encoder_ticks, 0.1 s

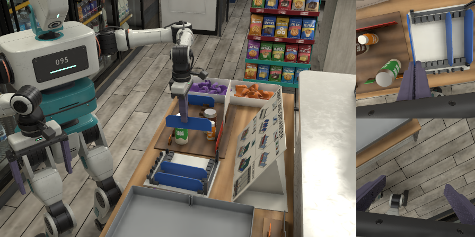R joints 92 41 -74 84 -90 107 -136, 518 -245 237, 0 0 -100, 0 -100 0, 128. L joints 98 59 -91 103 93 -96 79, 463 313 193, 4 4 -100, 57 -82 -1, 2. Torso joints 330. Base. Camera 1419 -470 968, -67 52 -53, 62 78 -1
3093,2512,1205,3009,1020,3267,499,128,3168,2718,1018,3215,3103,961,2941,2,330,0,0,2048

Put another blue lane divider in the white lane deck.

3093,2512,1205,3009,1021,3267,499,128,3137,2636,1012,3149,3075,997,2953,0,330,0,0,2048
